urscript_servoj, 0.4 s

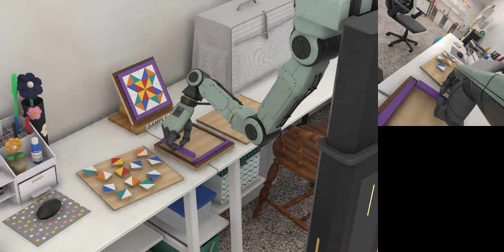R joints 2 21 81 38 -105 -89, 566 104 46, 0 0 -100, -12 99 0, 2, tips 22 40 129, 24 70 131, 8 54 76, -13 51 67. Torso joints 624. Base. Camera -896 1241 1283, 66 -54 -53, -63 -78 1
servoj([0.0317, 0.3595, 1.4215, 0.6667, -1.8281, -1.5612])
rq_move(250)
set_thumb([0.022, 0.040, 0.129])
set_index([0.024, 0.070, 0.131])
set_middle([0.008, 0.054, 0.076])
set_ring([-0.013, 0.051, 0.067])
set_torso([0.624])
set_base([0.000, 0.000, 0.0000])

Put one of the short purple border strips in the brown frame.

servoj([0.0315, 0.3524, 1.4256, 0.6619, -1.8147, -1.5607])
rq_move(254)
set_thumb([0.023, 0.045, 0.127])
set_index([0.025, 0.065, 0.129])
set_middle([0.008, 0.053, 0.076])
